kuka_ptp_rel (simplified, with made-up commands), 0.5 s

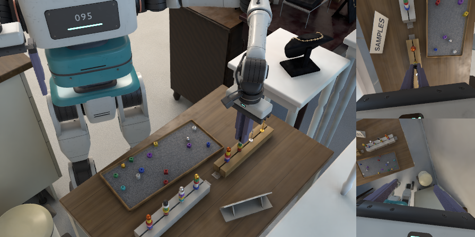R joints 142 36 -114 89 -50 101 -132, 426 -199 384, 0 0 -100, 0 -100 0, 128. L joints 102 62 -109 92 -85 81 -34, 479 384 96, 0 0 -100, -89 -46 0, 12. Torso joints 390. Camera 1153 -36 966, -66 21 -72, 30 95 0

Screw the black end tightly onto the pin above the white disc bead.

R: PTP_REL {A1 0.10, A2 -0.02, A3 0.04, A4 -0.05, A5 0.06, A6 0.10, A7 0.01}
L: PTP_REL {A1 -0.54, A2 0.47, A3 0.97, A4 0.47, A5 -0.54, A6 0.27, A7 -59.37}
L: GRIP(8.2)
